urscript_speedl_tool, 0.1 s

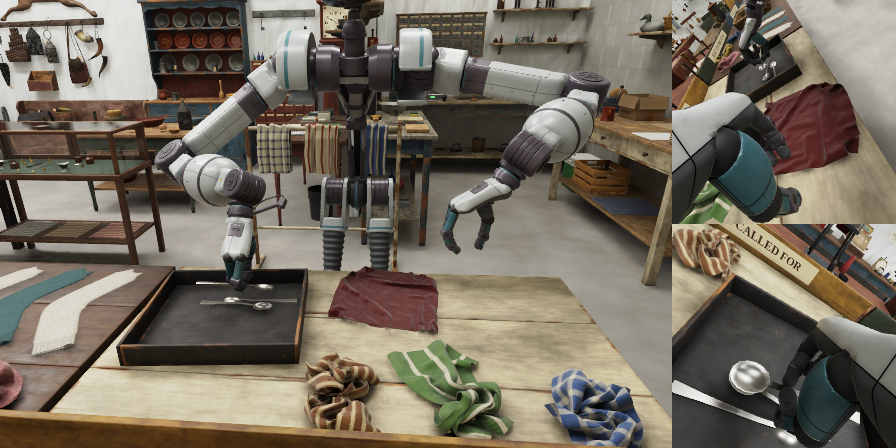R -237 542 980, -1 100 -2, -16 -2 -99, 0, tips 24 51 133, 27 74 135, 9 56 78. L 315 447 1012, 1 100 -1, 100 -1 9, 41, tips 21 -27 153, 29 -89 155, 6 -88 155. Base. Camera 1402, -1 36 93, 100 2 0

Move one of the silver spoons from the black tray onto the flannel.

speedl(in_tool([0.028, -0.004, -0.059, 0.00, 0.00, 0.00]), a=5) # right
rq_move(255) # right
set_thumb([0.000, 0.000, 0.000]) # right
set_index([0.000, 0.000, 0.000]) # right
set_middle([0.000, 0.000, 0.000]) # right
speedl(in_tool([-0.031, 0.038, -0.002, -0.06, -0.05, 0.04]), a=5) # left
rq_move(168) # left
set_thumb([0.000, 0.000, 0.000]) # left
set_index([0.000, 0.000, 0.000]) # left
set_middle([0.000, 0.000, 0.000]) # left
set_base([0.000, 0.000, 0.00])
